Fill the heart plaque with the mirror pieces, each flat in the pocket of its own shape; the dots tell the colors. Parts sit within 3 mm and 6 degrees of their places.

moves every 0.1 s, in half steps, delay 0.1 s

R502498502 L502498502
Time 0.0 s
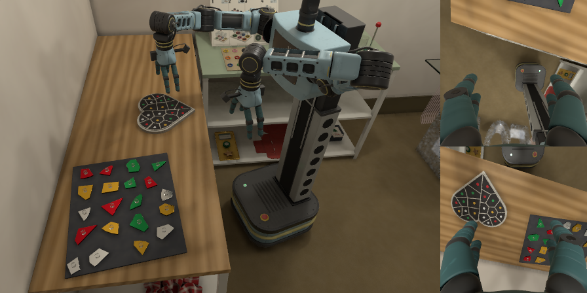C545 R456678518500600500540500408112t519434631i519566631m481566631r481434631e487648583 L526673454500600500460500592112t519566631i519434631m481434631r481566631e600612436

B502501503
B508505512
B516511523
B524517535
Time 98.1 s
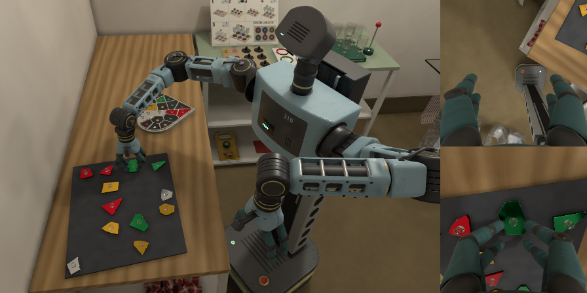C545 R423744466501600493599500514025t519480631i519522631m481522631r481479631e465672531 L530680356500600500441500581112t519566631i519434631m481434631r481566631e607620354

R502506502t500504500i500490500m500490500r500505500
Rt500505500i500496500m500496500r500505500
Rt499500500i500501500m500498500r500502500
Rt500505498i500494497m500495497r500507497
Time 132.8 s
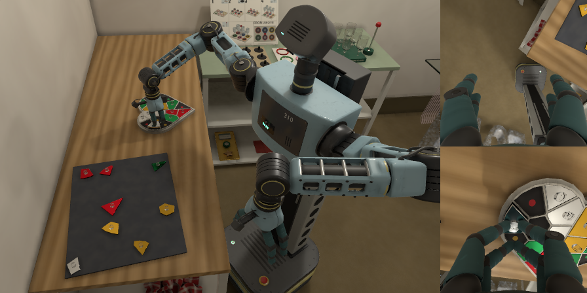C545 R440740529506600502464500593008t519489630i519514630m481506628r481494628e497657565 L530680356500600500441500581112t519566631i519434631m481434631r481566631e607619354

R502512500
R502512500
R502510500
R502506500
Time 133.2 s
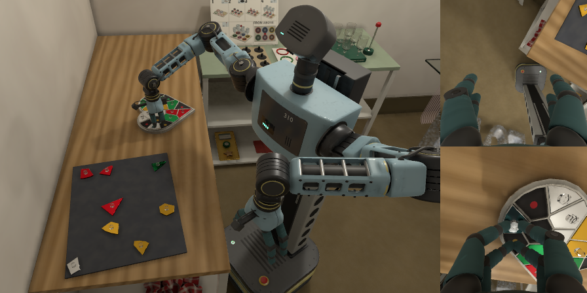C545 R439742529506600502464500593008t519489630i519514630m481506628r481494628e496657564 L530680356500600500441500581112t519566631i519434631m481434631r481566631e607619354

hold
hold
Rt500506498i500490497m500495498r500505498
R502496500t500499500i500499500m500501500r500501500
R502494500t500498500i500502500m500502500r500498500
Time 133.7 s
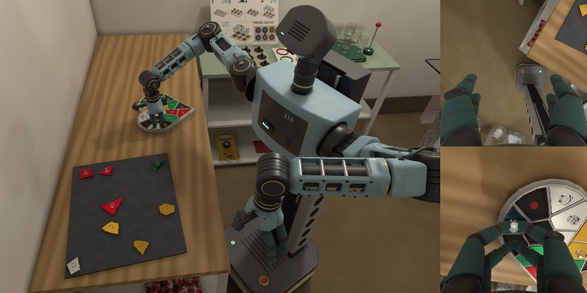C545 R439742529506600502464500593009t519488631i519514631m481506628r481494628e496657564 L530680356500600500441500581112t519566631i519434631m481434631r481566631e607619354

R502490500t500496500i500504500m500504500r500496500
R502482500t500490500i500511500m500511501r500488501
R504474498t500485500i500515500m500517502r500482502
R504468496t500488500i500510500m500516502r500483502
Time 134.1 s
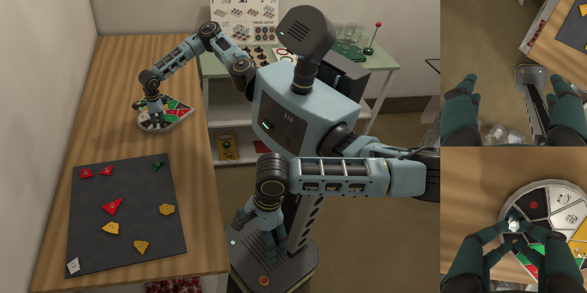C545 R439741529506600502464500593024t519481631i519521631m481513629r481487629e497656565 L530680356500600500441500581112t519566631i519434631m481434631r481566631e607619354

R505464488m500511502
R510468466500502500500m500507501r500494501
R517474441500504500500
R525482407500506500500
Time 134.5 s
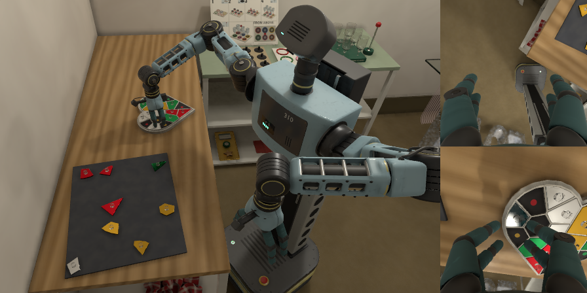C545 R440736527506600502464500593040t519472631i519528631m481526631r481474631e498656565 L530680356500600500441500581112t519566631i519434631m481434631r481566631e607619354

R532486380500508500500r500499500
R537490360500508500500r500499500
R540494352500508500500
R542496348498510500500
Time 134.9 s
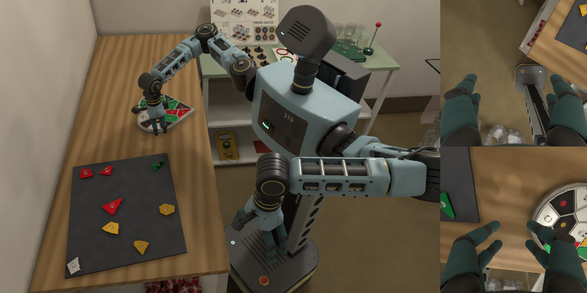C545 R445733505506600503468499595041t519471631i519528631m481528631r481472631e488659559 L530680356500600500441500581112t519566631i519434631m481434631r481566631e607619354

R542496346498510498500
R542496346498510498500
R542498346498510500500e415534397
R542498344498510500500
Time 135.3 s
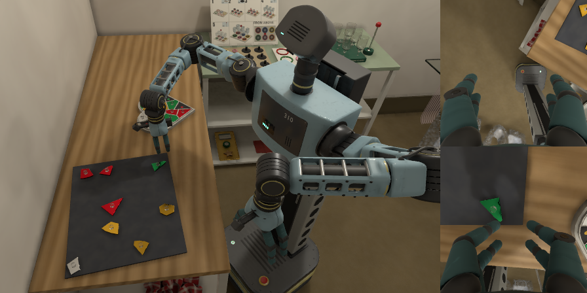C545 R451732481507600502473499596041t519471631i519528631m481528631r481472631e477665550 L530680356500600500441500581112t519566631i519434631m481434631r481566631e607619354

R542496346498508502500
R542496346498508500500
R542500348498510500500
R540514350498510500500
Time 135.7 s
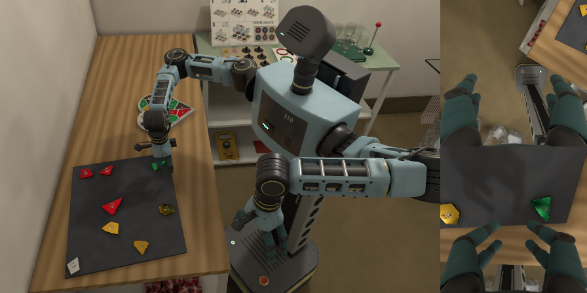C545 R458732454507600502479499598041t519471631i519528631m481528631r481472631e464670529 L530680356500600500441500581112t519566631i519434631m481434631r481566631e607619354

R538528358498510502500
R532534380498508502500
R527532405
R517524441498504502500
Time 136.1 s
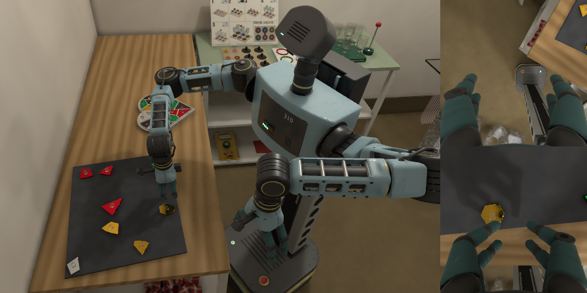C545 R464736429507600502484499599041t519471631i519528631m481528631r481472631e460675505 L530680356500600500441500581112t519566631i519434631m481434631r481566631e607619354

R510520468
R503514488
R500510498
R500504500498500500500
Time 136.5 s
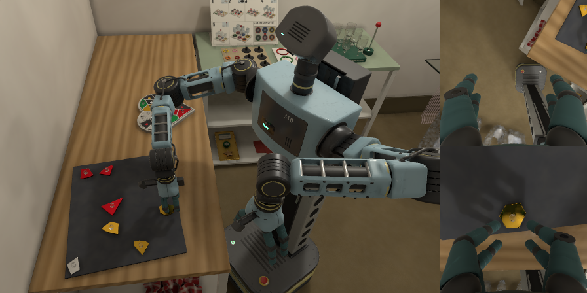C545 R467740421507600502486499599041t519471631i519528631m481528631r481472631e460678496 L530680356500600500441500581112t519566631i519434631m481434631r481566631e607619354

R500502502
hold
hold
hold
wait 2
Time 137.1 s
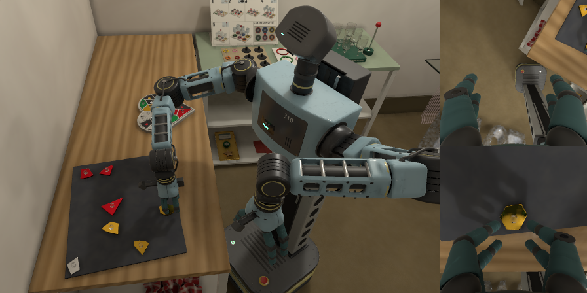C545 R467741421507600501486500599041t519471631i519528631m481528631r481472631e460678497 L530680356500600500441500581112t519566631i519434631m481434631r481566631e607619354

R500500504
hold
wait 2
R500512500t500505500i500494500m500494500r500506500
R498526500t500512500i500488500m500488500r500512500
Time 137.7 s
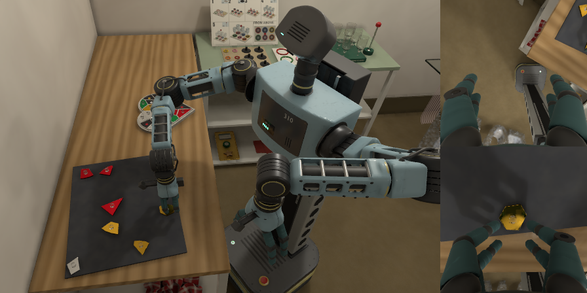C545 R466741421507600501486500599041t519471631i519528631m481528631r481472631e460678497 L530680356500600500441500581112t519566631i519434631m481434631r481566631e607619354

R498526500i500488500r500512500
R500518502t500512500i500488500m500488500r500512500
Rt500502499i500497499m500497499r500503499
Rt500506498i500491497m500491497r500509497
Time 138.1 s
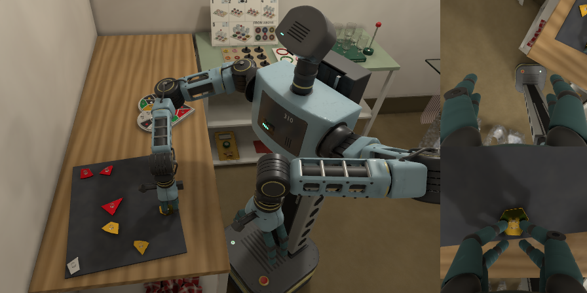C545 R466745421507600501486500599014t519485631i519515631m481515631r481485631e461679496 L530680356500600500441500581112t519566631i519434631m481434631r481566631e607619354

Rt500510496i500484494m500485494r500515494
Rt500513495i500481492m500482492r500518492
Rt500511496m500487494r500513494
Rt500511496
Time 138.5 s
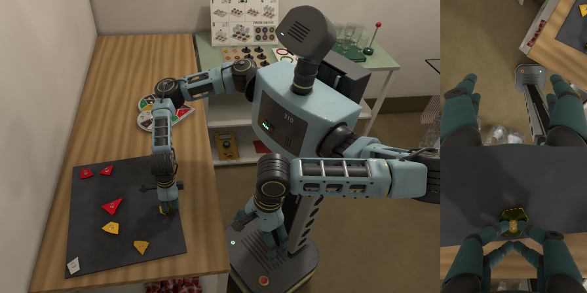C545 R466745421507600501486500599009t519487630i519512630m481506627r481494628e461679497 L530680356500600500441500581112t519566631i519434631m481434631r481566631e607619354

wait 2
R502494502
R502486502
R500466506t500509497i500486494m500493497r500507497
R497450516t500505499i500492497m500499500r500502500
R492448540500498500500t500504499i500494498m500500501r500500501
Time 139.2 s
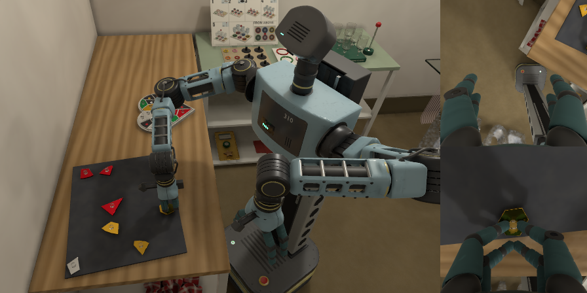C545 R466742422507600501486500599009t519487630i519512630m481506628r481494628e460678498 L530680356500600500441500581112t519566631i519434631m481434631r481566631e607619354

R486456567500496500500i500492498m500499500r500501500
R478470605500492500500t500507497i500490496m500496498r500504498
R473480637500490498500t500508497i500488495m500494497r500506497
R467486660502490498500t500509496i500486494m500493496r500508496
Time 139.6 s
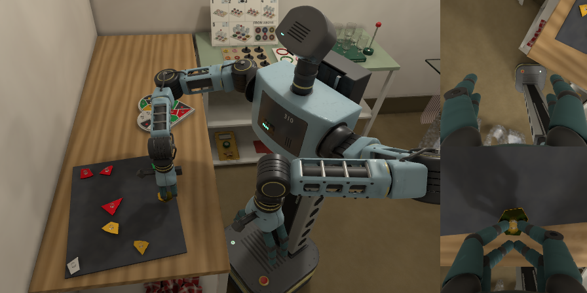C545 R464735431506600500484501599010t519487630i519513630m481507628r481493629e460675508 L530680356500600500441500581112t519566631i519434631m481434631r481566631e607619354

R467490670502488498500t500510496i500484493m500491496r500509496
R467494674502488500500t500511496i500482492m500490495r500510495
R467496676502488500500
R464496678502488500500
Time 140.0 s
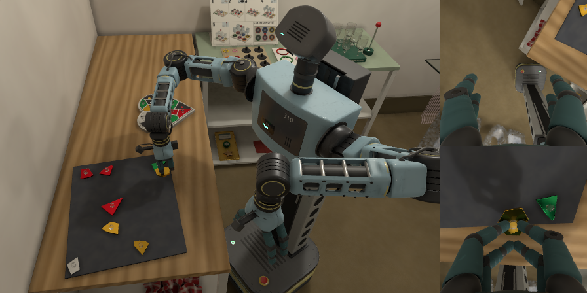C545 R457733463506600500476501597009t519487630i519512630m481506628r481494628e470668541 L530680356500600500441500581112t519566631i519434631m481434631r481566631e607619354

R464496678502488498500t500511495i500483492
R465498676502488498500
R465498676502488500500e598458579
R465498676502490500500e595466563
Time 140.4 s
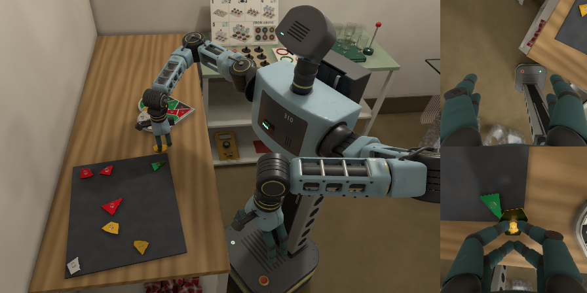C545 R451733493507600501470501595008t519487630i519512630m481506628r481494628e487660559 L530680356500600500441500581112t519566631i519434631m481434631r481566631e607619354

R465500674502490500500e586474549
R467506670502490500500e570478534
R467512662502488500500e557484525
R475520639
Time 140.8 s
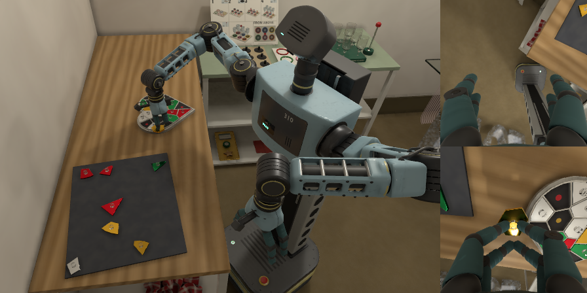C545 R445733519507600501464501593008t519487630i519512630m481506628r481494628e498656565 L530680356500600500441500581112t519566631i519434631m481434631r481566631e607620354

R480524609502492502500
R488524571
R492520542
R497516518
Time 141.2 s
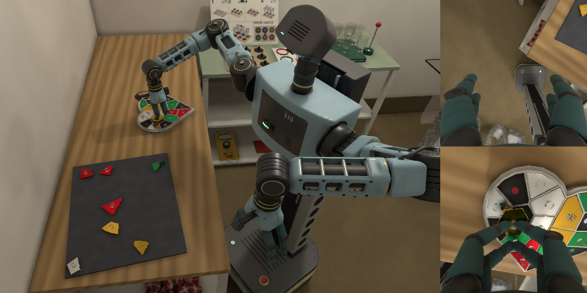C545 R441737540507600502460501592008t519488630i519512630m481506628r481494628e503655567 L530680356500600500441500581112t519566631i519434631m481434631r481566631e607619354

R500510506t500506498i500488495m500496498r500505498
Rt500503499i500493497m500501500r500499500
hold
Rm500499500
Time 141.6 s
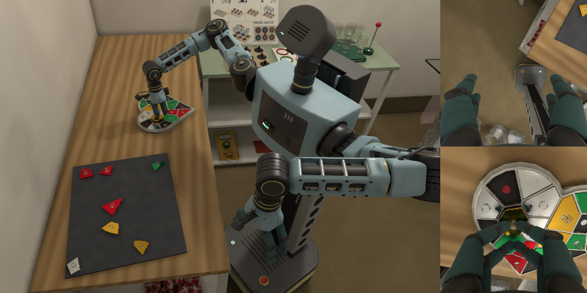C545 R440739542506600502459500591009t519487630i519512630m481507628r481494628e503655567 L530680356500600500441500581112t519566631i519434631m481434631r481566631e607619354

Rr500501500
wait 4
R504498498
hold
hold
hold
R504504500
R504510500500498500500
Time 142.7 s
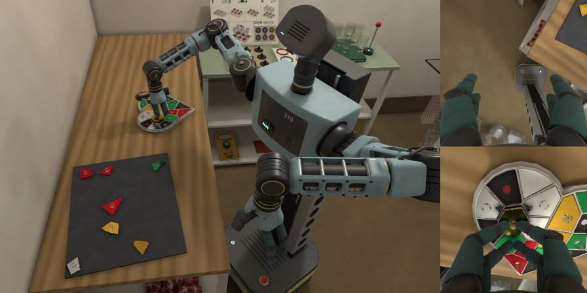C545 R441739542506600502460500591010t519486630i519513630m481507628r481493629e503655567 L530680356500600500441500581112t519566631i519434631m481434631r481566631e607619354

R502512498
R502512498
R502512500
R502510500
